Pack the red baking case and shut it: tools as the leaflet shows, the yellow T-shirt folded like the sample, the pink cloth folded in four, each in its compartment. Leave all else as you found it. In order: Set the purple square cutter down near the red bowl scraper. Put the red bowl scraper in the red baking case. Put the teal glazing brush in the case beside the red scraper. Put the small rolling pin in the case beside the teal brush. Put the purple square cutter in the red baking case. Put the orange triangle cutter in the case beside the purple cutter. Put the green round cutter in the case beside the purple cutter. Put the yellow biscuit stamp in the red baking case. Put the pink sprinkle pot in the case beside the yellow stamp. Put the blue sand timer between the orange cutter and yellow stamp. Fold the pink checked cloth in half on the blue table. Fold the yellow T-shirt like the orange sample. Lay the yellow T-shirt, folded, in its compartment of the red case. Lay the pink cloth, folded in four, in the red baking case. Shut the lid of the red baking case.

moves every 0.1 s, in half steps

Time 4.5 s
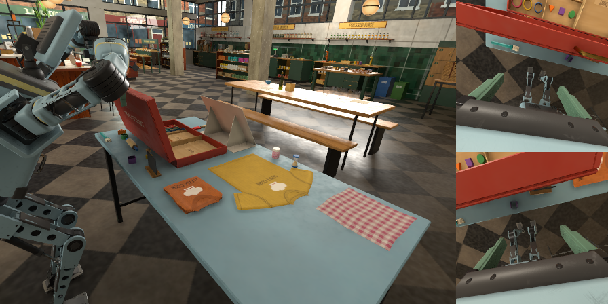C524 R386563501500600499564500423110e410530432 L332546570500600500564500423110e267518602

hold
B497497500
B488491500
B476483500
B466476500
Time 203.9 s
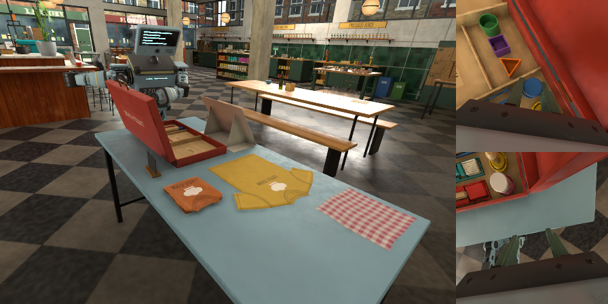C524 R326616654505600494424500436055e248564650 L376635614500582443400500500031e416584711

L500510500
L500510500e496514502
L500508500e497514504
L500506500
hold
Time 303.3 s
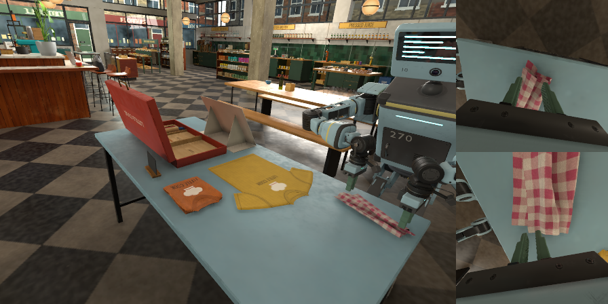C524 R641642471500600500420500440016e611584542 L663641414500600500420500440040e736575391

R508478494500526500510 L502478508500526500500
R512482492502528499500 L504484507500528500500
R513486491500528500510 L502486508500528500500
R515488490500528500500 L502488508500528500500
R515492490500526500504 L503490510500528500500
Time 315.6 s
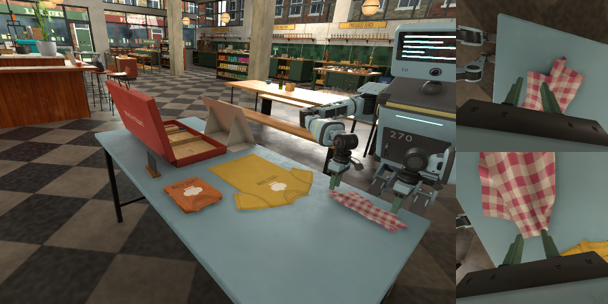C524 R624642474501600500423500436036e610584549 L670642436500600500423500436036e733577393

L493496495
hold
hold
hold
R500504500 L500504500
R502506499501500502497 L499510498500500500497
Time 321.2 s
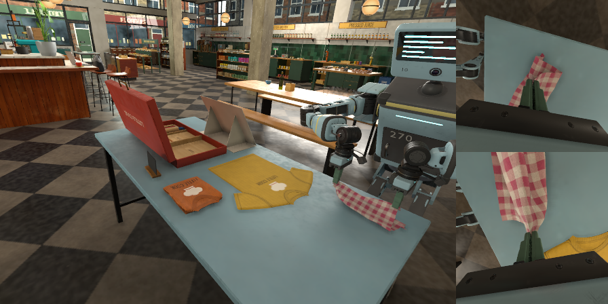C524 R624632471500600500424500435002e609581546 L662632428500600500423500436002e731573393

R504480500 L496480496
R503490501502502499500 L496490497
hold
R500500500500500500500 L500500500
hold
R500498500 L500498500
R502486499498500501500 L502484499
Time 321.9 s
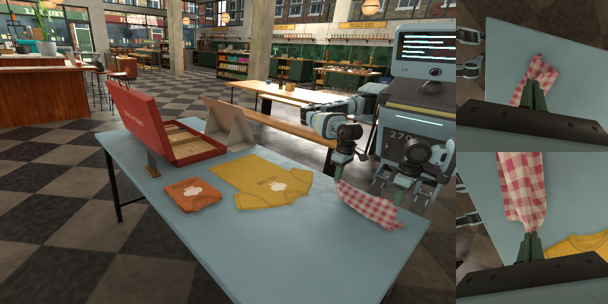C524 R624630471500600500423501436002e609579546 L662630428500600500423500436002e730571393

R506468499497500504500 L506466499499500503500
R509450500496500504500e496470500 L509450500496500506500
R512438501496500504500 L512440501496500506500
R515436504496500506500 L514436502496500504500
R518436504496500506500 L516436501496500504500
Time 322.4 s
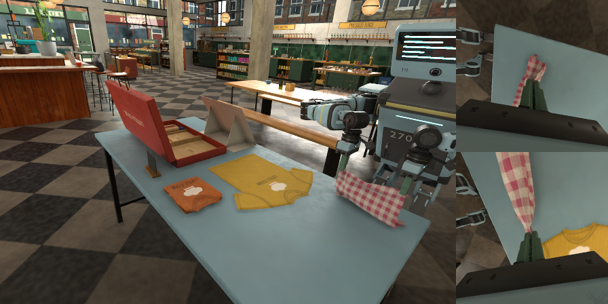C524 R627616472496600497423495436002e608572546 L664617428496600497423495436002e733565391

R519438506496500504500 L518438504496500506500e517462494
R520440508494500505500 L519440506496500506500
R523442511494500505500 L521442507494500505500
R527442513495500507500e500462500 L526442512494500505500
R529444517496500506500e500448504 L530442514495500507500
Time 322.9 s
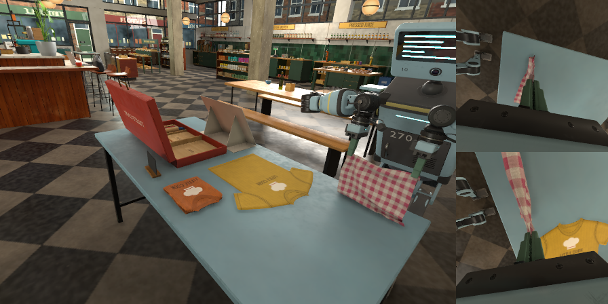C524 R633600474490599491424486436002e608564547 L670600430490599492424487436002e738555390

R531446518496500504500e503446505 L532444515496500504500
R534446519496500504500e502454508 L534446519496500504500
R535450521496500504500e505452506 L534450519496500504500e509484500
R530462519496500504500e506452508 L529462517496500504500e515476499
R521474512e505464506 L521476512e514470502
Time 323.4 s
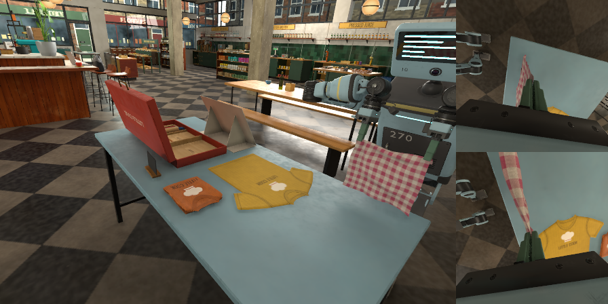C524 R642586479484598487425479437002e609550549 L679586435485598487425480437002e742548390

R510486506 L510486506498500501500
R503496501
hold
hold
hold
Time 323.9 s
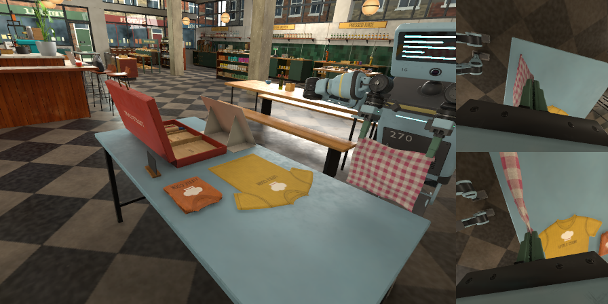C524 R643585480484598486425479437002e609548549 L680584435484598487425479437002e743545390

R500502500 L500502500
R494510496501500502500 L496508496
R489518492 L491518491
R484524486 L485526488
R479528481 L480530483502498499500
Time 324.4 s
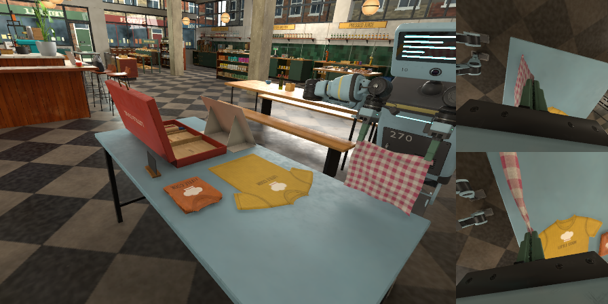C524 R641588479484598487425479437002e609550548 L679588434484598487425479437002e743548389

R477530480502500499500 L478532482
R474530479503500496500 L477530480502500499500
R474528479 L476530479504500498500
R474528479502500499500 L474528479503500496500
R474528479502498499500 L474528479
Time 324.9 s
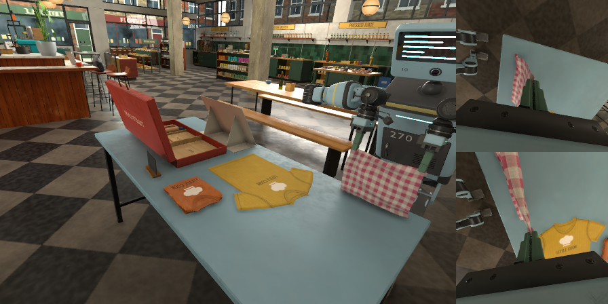C524 R635595473486598489425482437002e609555546 L673595429486598489425482436002e741553389

R474528479503500496500 L473528478502500499500
R473526478 L475528477504500498500
R475528477501500497500 L476526479503500496500
R476528479501500497500 L476528479501500497500
R475528481504500498500 L474530479501500497500
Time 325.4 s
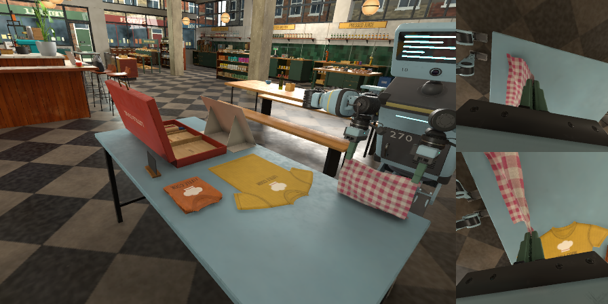C524 R627604467489599491424486436002e609560543 L665604422489599491424486436002e738558390

R477528480504500498500 L477528480503500496500
R477528480503500496500 L477528480503500496500
R477530480503500496500e504510485 L477530480504500498500
R474530479503500496500e504508482 L476528479504500498500
R476528479503500496500 L476530479503500496500
